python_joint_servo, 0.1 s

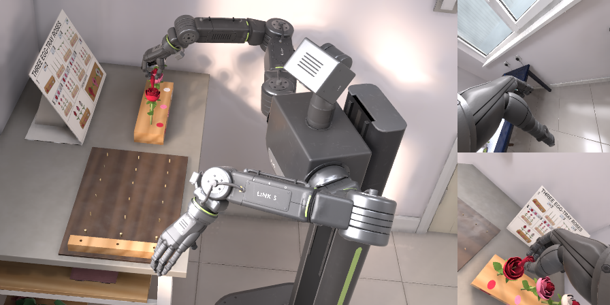R joints 83 114 -76 114 80 -61 26, 357 -554 242, 0 0 -100, 93 -38 0, 8, tips 13 29 104, 20 50 105, 6 49 105, -8 35 47, -18 35 43. L joints -18 131 32 118 93 -65 74, 483 272 353, 0 0 -100, -94 -34 0, 81, tips 13 10 103, 18 -89 104, 3 -90 105, -11 -90 102, -24 -88 86. Torso joints 688. Base. Camera 726 1116 1402, -28 -71 -65, -95 29 10
right.servo_j([1.448, 1.994, -1.329, 1.990, 1.405, -1.072, 0.449])
right.gripper.move(0.008)
right.move_thumb(0.013, 0.029, 0.104)
right.move_index(0.020, 0.050, 0.105)
right.move_middle(0.006, 0.049, 0.105)
right.move_ring(-0.008, 0.035, 0.047)
right.move_little(-0.018, 0.035, 0.043)
left.servo_j([-0.306, 2.289, 0.564, 2.061, 1.619, -1.137, 1.285])
left.gripper.move(0.081)
left.move_thumb(0.013, 0.010, 0.103)
left.move_index(0.018, -0.089, 0.104)
left.move_middle(0.003, -0.090, 0.105)
left.move_ring(-0.011, -0.090, 0.102)
left.move_little(-0.024, -0.088, 0.086)
torso.move(0.688)
base.move(0.000, 0.000, 0.000)

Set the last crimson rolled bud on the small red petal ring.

right.servo_j([1.437, 2.006, -1.365, 2.000, 1.388, -1.029, 0.459])
right.gripper.move(0.000)
right.move_thumb(0.015, 0.043, 0.099)
right.move_index(0.019, 0.043, 0.103)
right.move_middle(0.005, 0.042, 0.102)
right.move_ring(-0.009, 0.036, 0.047)
right.move_little(-0.018, 0.034, 0.043)
